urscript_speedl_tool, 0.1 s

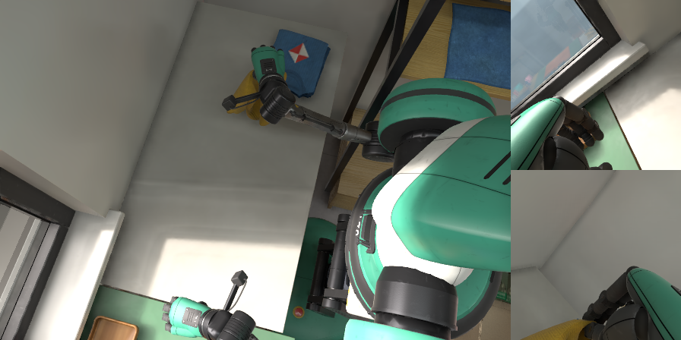R 9 917 600, -5 89 45, -13 -46 88, 0, tips 13 37 124, 21 49 125, 4 51 127, -12 47 122, -27 49 109. L -158 1038 18, -13 99 3, 96 13 -25, 28, tips 15 -25 124, 21 -68 126, 4 -68 125, -12 -69 122, -27 -70 110. Base. Camera 1199, 0 94 33, 100 0 0

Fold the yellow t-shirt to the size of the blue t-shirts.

speedl(in_tool([0.083, -0.108, -0.048, -0.02, 0.17, -0.36]), a=5) # right
rq_move(255) # right
set_thumb([0.000, 0.000, 0.000]) # right
set_index([0.000, 0.000, 0.000]) # right
set_middle([0.000, 0.000, 0.000]) # right
set_ring([0.000, 0.000, 0.000]) # right
set_little([0.000, 0.000, 0.000]) # right
speedl(in_tool([0.000, 0.000, 0.000, 0.00, 0.00, 0.00]), a=5) # left
rq_move(181) # left
set_thumb([0.000, 0.000, 0.000]) # left
set_index([0.000, 0.000, 0.000]) # left
set_middle([0.000, 0.000, 0.000]) # left
set_ring([0.000, 0.000, 0.000]) # left
set_little([0.000, 0.000, 0.000]) # left
set_base([0.000, 0.000, 0.00])
